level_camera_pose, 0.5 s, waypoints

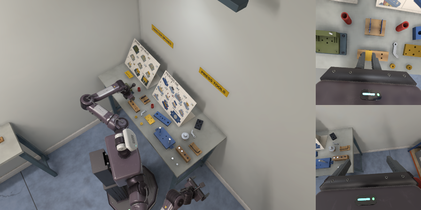R 275 1383 268, 55 73 40, 58 0 -82, 110. L -211 1635 1066, 25 95 18, 61 0 -79, 18. Base. Camera 2591, 1 85 52, 100 -1 0
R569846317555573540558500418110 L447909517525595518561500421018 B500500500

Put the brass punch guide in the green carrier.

L428912555524595519561500421000
